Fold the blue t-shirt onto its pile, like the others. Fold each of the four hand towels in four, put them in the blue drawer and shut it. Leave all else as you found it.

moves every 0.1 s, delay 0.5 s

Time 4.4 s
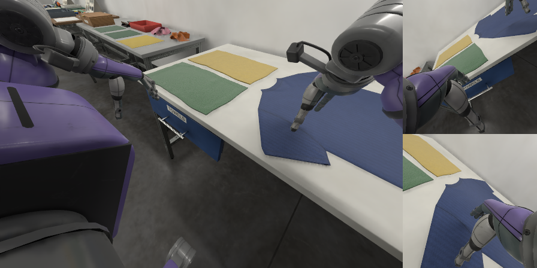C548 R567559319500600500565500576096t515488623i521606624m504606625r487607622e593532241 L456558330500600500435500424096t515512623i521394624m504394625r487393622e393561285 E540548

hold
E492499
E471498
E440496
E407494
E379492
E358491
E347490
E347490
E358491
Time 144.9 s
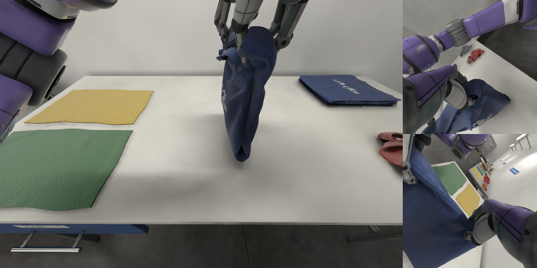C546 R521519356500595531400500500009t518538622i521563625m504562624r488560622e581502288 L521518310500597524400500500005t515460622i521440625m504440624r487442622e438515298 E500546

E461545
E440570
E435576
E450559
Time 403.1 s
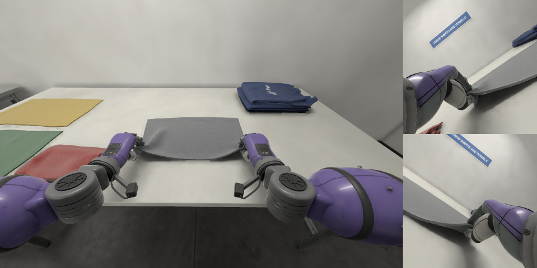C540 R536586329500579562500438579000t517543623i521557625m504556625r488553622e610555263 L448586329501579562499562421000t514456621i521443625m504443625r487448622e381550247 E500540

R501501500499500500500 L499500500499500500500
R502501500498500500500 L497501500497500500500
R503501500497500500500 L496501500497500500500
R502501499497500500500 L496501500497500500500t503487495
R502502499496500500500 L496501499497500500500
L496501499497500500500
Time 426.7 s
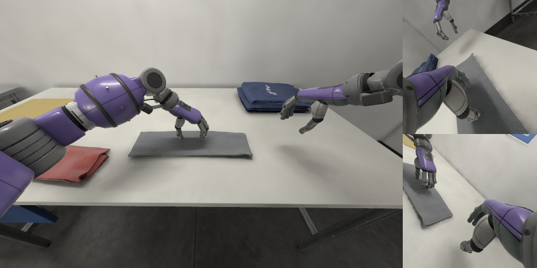C540 R571560334494599513459486590050t515514624i521579625m504579625r487580622e623531245 L492584344501600501400501500059t515490624i521416625m504416625r487415622e420545291 E500540

L500502500
hold
Lt501501500i499499500m500499500
Lt501498500i500502500m500502500r500502500
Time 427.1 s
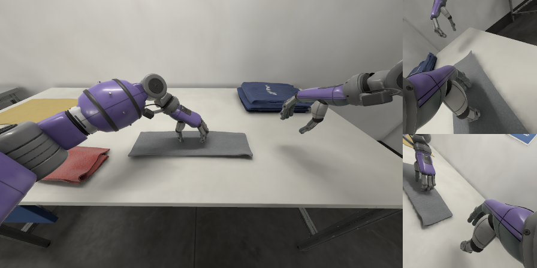C540 R571560334494599513459486590050t515514624i521579625m504579625r487580622e623531245 L492588344501600501400501500059t515490624i521416625m504416625r487415622e420546291 E500540

Lt501495500i500503500m500501500r500507500
Lt501490500i500505500m500503500
Lt501487499i500507500m500503500
Lt501487499i500508500m500504500r500503500
Lt501488498i500509499m500506499r500504500
Lt500492499m500506499r500505500
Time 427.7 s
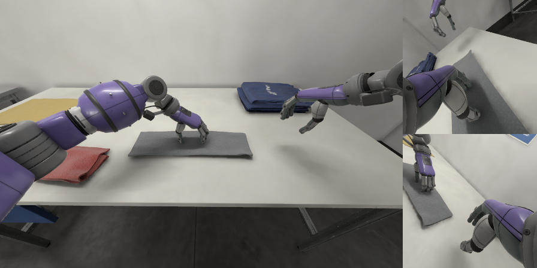C540 R571560334494599513459486590050t515514624i521579625m504579625r487580622e623531245 L492588344501600502400501500058t515490624i521417625m504416625r487416622e420546291 E500540

Lt500496500m500505500r500505500
Li500503500m500504500r500505500
Li500503500
Lt500497500i500504500m500503500r500503500
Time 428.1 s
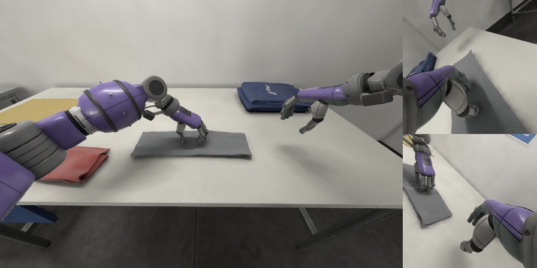C540 R571560334494599513459486590050t515514624i521579625m504579625r487580622e623531245 L492588344501600502400501500041t516478624i521423625m504420625r487423622e420546291 E500540

Lt500493499i500506500m500504500r500503500
Lt500490498i500507499m500505500
Lt501486496i499509498m500506499r500503500
Lt501487496i499509498m500506499r500503500
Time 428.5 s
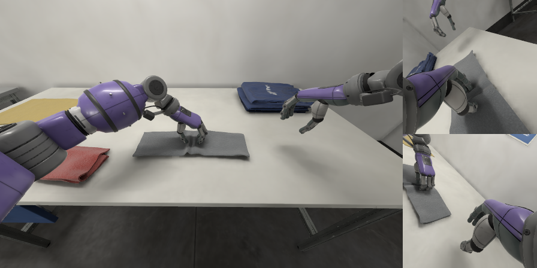C540 R571560334494599513459486590050t515514624i521579625m504579625r487580622e623531245 L492588344502600502400502500033t516474623i521428624m504425625r487428622e420546291 E500540

Lt501489497i500508499m500505499r500503500
Li500507499r500503500
Lt501490497i500508498m500504499
Li500508498m500504499r500503500
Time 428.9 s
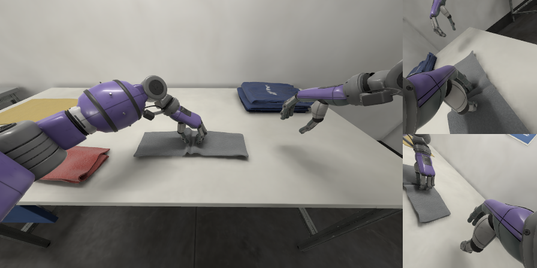C540 R571560334494599513459486590050t515514624i521579625m504579625r487580622e623531245 L492588344502600502400502500023t516469623i521432624m504430625r487432622e420546291 E500540

L499502500t501489496i500509498m500504499
hold
Lm501504499
Lt500488497r500502500
Li500509498
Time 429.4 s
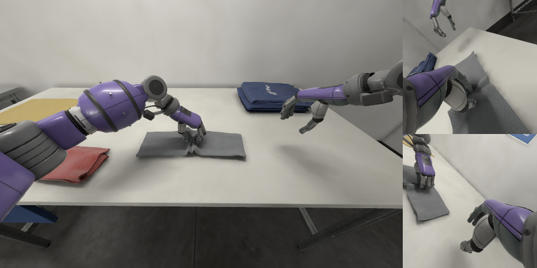C540 R571560334494599513459486590050t515514624i521579625m504579625r487580622e623531245 L492588344502600502400502500013t516464622i521436624m504435624r487437622e420546291 E500540

Lm500504500
Lt501487496i499510498m500505500r500502500
Lm500505499
Lt501486495i499511497m500505499r500503500
Li500511497m500505499
hold
Lt501485494m500505498
Li500511496r501502499
Lm500505498
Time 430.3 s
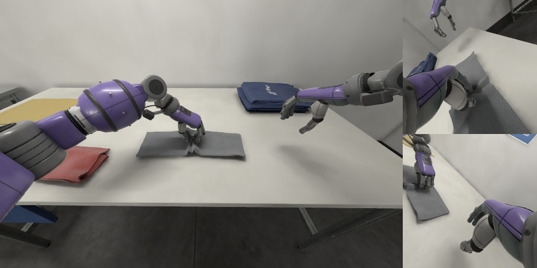C540 R571560334494599513459486590050t515514624i521579625m504579625r487580622e623531245 L492588344502600502400502500011t516463623i521438625m504438625r487441622e420546291 E500540

hold
Li499511497
L499502500
L499495499500501500500
L500488499
L500482500t501484494
L501480499
L501481499500500499500
L500481499i500512496r500502500
L499481499
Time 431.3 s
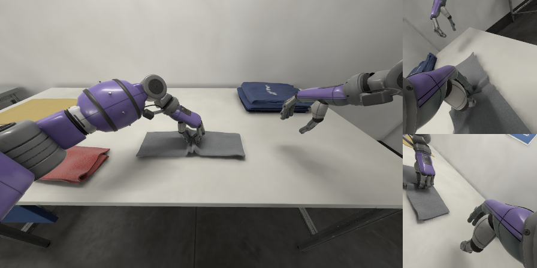C540 R571560334494599513459486590050t515514624i521579625m504579625r487580622e623531245 L491586344502600502400502501010t516464623i521438625m504439624r488442622e420545291 E500540

L500481499
L501480498500500498500
L502479497
L501479496499500498500
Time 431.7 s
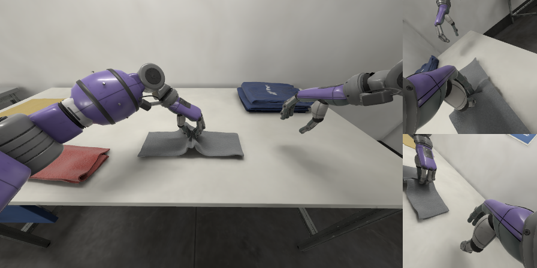C540 R571560334494599513459486590050t515514624i521579625m504579625r487580622e623531245 L492578344503600502400503501010t516464623i521438625m504439624r488442622e419542291 E500540

L502478496500500497500e496488499
L501478496500500497500e496488499
L501479496e498491499
L502479496500500498500
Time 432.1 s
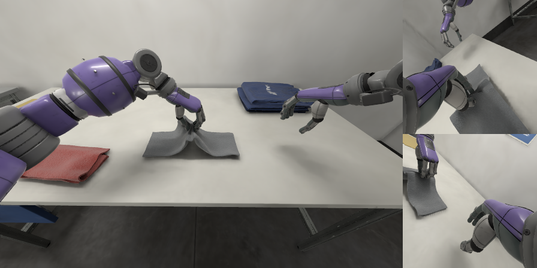C540 R571560334494599513459486590050t515514624i521579625m504579625r487580622e623531245 L492570343504600502400504501010t517464623i521439625m504439624r488443622e419539292 E500540

L502478496500500497500
L501478496
L501479496500500498500
L502479495500500497500
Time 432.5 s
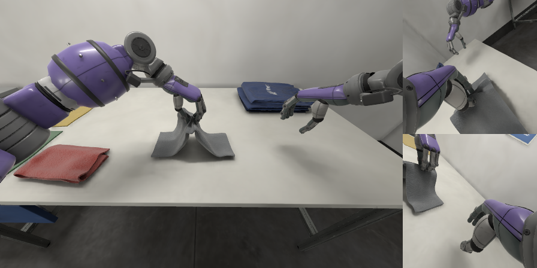C540 R571560334494599513459486590050t515514624i521579625m504579625r487580622e623531245 L493560341508600502400508501010t517463623i521439625m504439624r488443622e418534291 E500540

L502480495499500497500
L503481493499500498500
L504484491499500498500
L505485490500500498500
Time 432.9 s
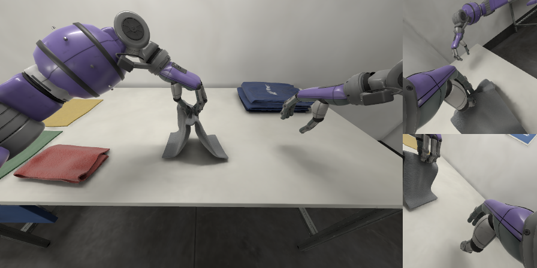C540 R571560334494599513459486590050t515514624i521579625m504579625r487580622e623531245 L493551340511599502401511501009t517463623i521439625m504439624r488443622e418531291 E500540

L505485490500500497500
L505486490499500497500e497493498
L505485490499500497500
L504486490499500498500
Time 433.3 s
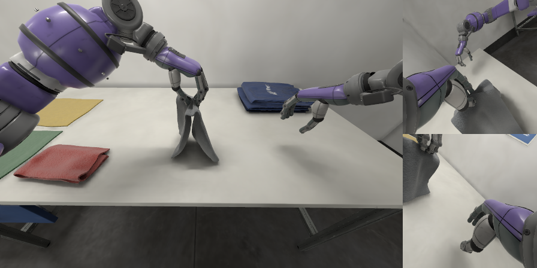C540 R571560334494599513459486590050t515514624i521579625m504579625r487580622e623531245 L494544337514599501401514501009t517463623i521439625m504439624r488443622e418529291 E500540

L505486490499500498500
L504490491
L504494490
L504497490
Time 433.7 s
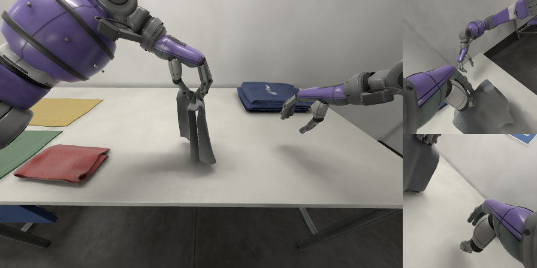C540 R571560334494599513459486590050t515514624i521579625m504579625r487580622e623531245 L497537333518598500402518500009t517463623i521439625m504439624r488443622e417526291 E500540

L504497490
L504497491
L504497491
L502498494
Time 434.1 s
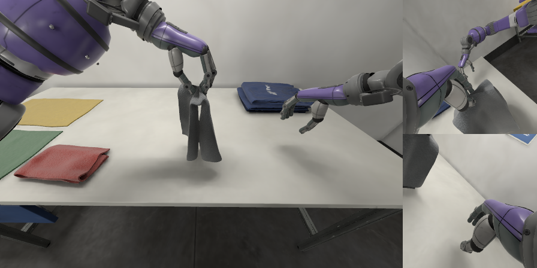C540 R571560334494599513459486590050t515514624i521579625m504579625r487580622e623531245 L499532328520598500402520500009t517463623i521439625m504439624r488443622e416525290 E500540

hold
hold
hold
hold
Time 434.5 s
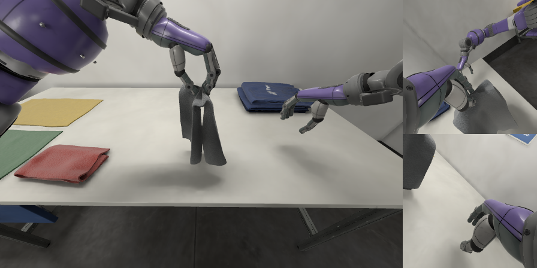C540 R571560334494599513459486590050t515514624i521579625m504579625r487580622e623531245 L501531324520598500402520500009t517463623i521439625m504439624r488443622e416524290 E500540

hold
L496504499
L491508497
L488509496
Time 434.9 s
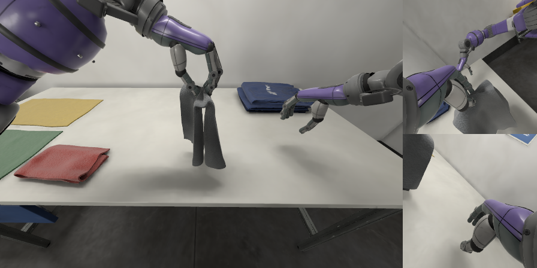C540 R571560334494599513459486590050t515514624i521579625m504579625r487580622e623531245 L501530323520598500402520500009t517463623i521439625m504439624r488443622e415524290 E500540

L488509496
L488509496
L488510496
L488509496
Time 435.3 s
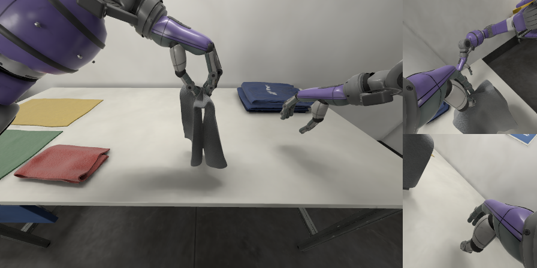C540 R571560334494599513459486590050t515514624i521579625m504579625r487580622e623531245 L500531323520598499402520500009t517463623i521439625m504439624r488443622e415525289 E500540

L488509497e487504491
L487512498
L486514499500500499500
L485515499500500498500
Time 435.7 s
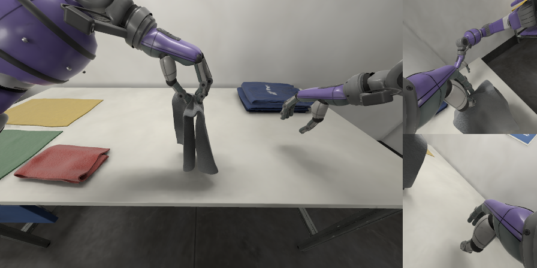C540 R571560334494599513459486590050t515514624i521579625m504579625r487580622e623531245 L495535321520598500402520500009t517463623i521439625m504439624r488443622e410528287 E500540

L484515499
L485515500500500499500
R500500500 L485515500500500499500
L485515500500500498500
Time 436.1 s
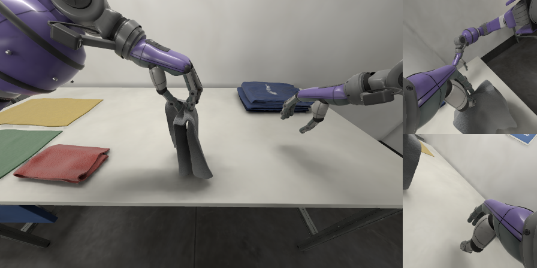C540 R571559334494599513459486590050t515514624i521579625m504579625r487580622e623531245 L489540320521598500402521500009t517463623i521439625m504439624r488443622e403531282 E500540

L484515500
L484515499500500499500m500505499
L485515499
L485515500499500498500
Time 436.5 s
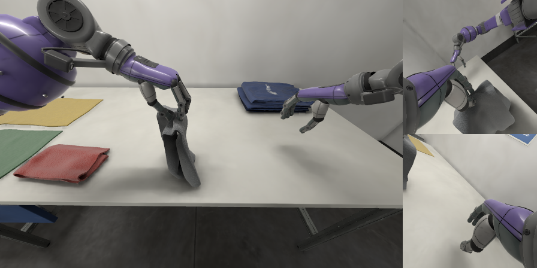C540 R571559334494599513459486590050t515514624i521579625m504579625r487580622e623531245 L483546320523597500403523500009t517463623i521439625m504439624r488443622e398536277 E500540

L484514500499500497500e490506486
L484514500500500497500t501484494e490504486
L484514500500500497500
L484515500500500497500
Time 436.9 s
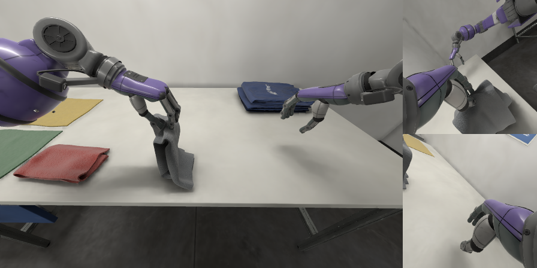C540 R571559334494599513459486590050t515514624i521579625m504579625r487580622e623531245 L476553319525597500403525500009t517463623i521439625m504439625r488443622e394540272 E500540

L484514500500500497500i499512496r500501500
L484514500500500497500
L485514500500500496500
L484514501500500497500m500505498
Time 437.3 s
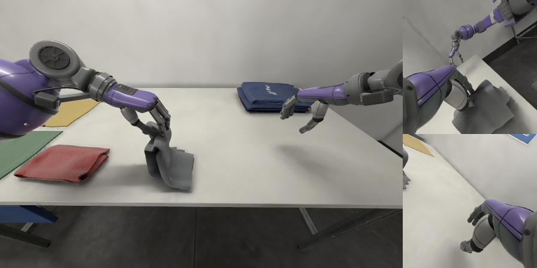C540 R571560334494599513459486590050t515514624i521579625m504579625r487580622e623531245 L470559319529596500404529500008t517463623i521439625m504440625r488443622e390543267 E500540

L485514500500500497500
L484514500500500496500
L484513500500500496500
L483512500500500496500
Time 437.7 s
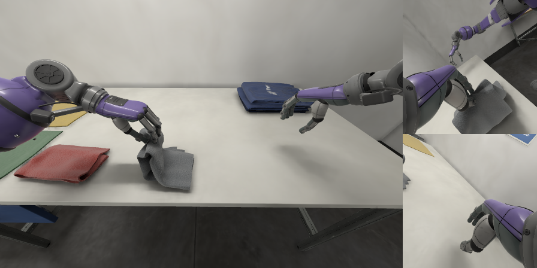C540 R571560334494599513459486590050t515514624i521579625m504579625r487580622e623531245 L464564319533594500406533500008t516462623i521439625m504439625r488444622e387545263 E500540

L483512500500500496500
L483513500500500495500
L484513500500500495500
L483513500500500495500e498501495
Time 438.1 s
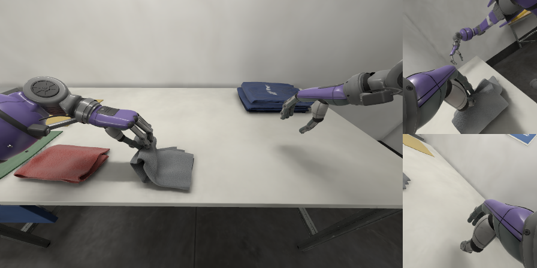C540 R571560334494599513459486590050t515514624i521579625m504579625r487580622e623531245 L457571319538592500408538500008t516462623i521439625m504440625r488444622e385547258 E500540

L483512500499500496500
L485510500500500497500
L488509500500500497500
L488508501500500498500
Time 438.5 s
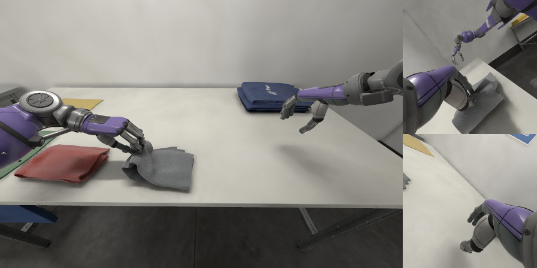C540 R571560334494599513459486590050t515514624i521579625m504579625r487580622e623531245 L449576320545589500411545500008t516462623i521439625m504440625r488444622e383550254 E500540

L488508500500500498500
L488508500500500498500
L489507500500500498500
L494504500
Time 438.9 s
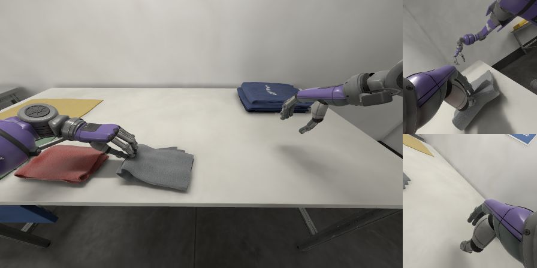C540 R571560334494599513459486590050t515514624i521579625m504579625r487580622e623531245 L443581320551586500414551500007t516462623i521439625m504440625r488444622e383551252 E500540

L498502500
hold
hold
R499499500501499500500 L505493501500500502500
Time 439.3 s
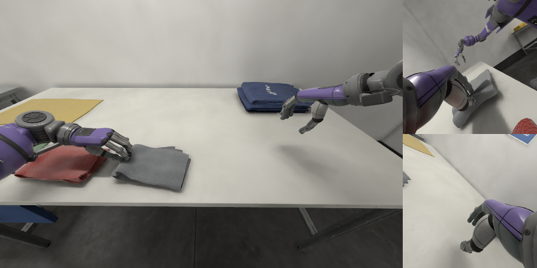C540 R571560334494599513459486590050t515514624i521579625m504579625r487580622e623531245 L438584320554584500416554500007t516461623i521439625m504440625r488444622e383552252 E500540

R498498500503499501500 L511485501500500504500
R498497500503499502500 L514481501500500505500
R498497500503499502500 L514481500500500505500
R497497501503498502500 L514481500500500505500r500501500
R497497500503498501500 L514482501500500505500
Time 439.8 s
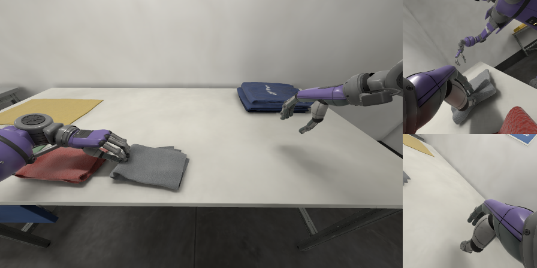C540 R571560334494599513459486590050t515514624i521579625m504579625r487580622e623531245 L437585320554584500416554500007t516461623i521439625m504440625r488444622e383552252 E500540

R497497500503499502500 L515482501500500505500m501505498
R497498500503499502500 L514482500500500505500
R498498501504498502500 L514480501500500504500e502490509
R498497500504498501500 L516478503500499504500
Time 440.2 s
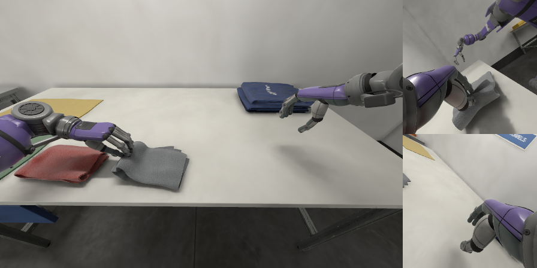C540 R570559334491598517457481588050t515514624i521579625m504579625r487580622e624531243 L443577320547588500412547500007t516462623i521439625m504440625r488444622e383549253 E500540

R497497500503499502500 L517478504500499504500i499512496
R497497500503499502500 L516479503500499504500t501485494
R497498500503498502500 L516479503500499504500
R498497500503498501500 L517478503500499503500
